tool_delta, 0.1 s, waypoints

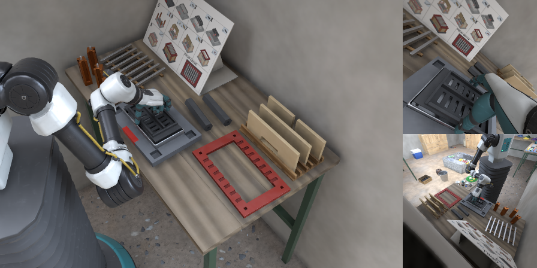R -167 1001 957, 2 100 1, 80 -2 60, 96, tips 15 -12 123, 24 107 124, 6 105 126, -10 42 58, -22 42 52. Base. Camera 1071, 0 76 65, 100 0 0

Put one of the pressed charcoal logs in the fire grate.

R500501497t500501500i500499501m500500500r500499505l501499503 B500500500
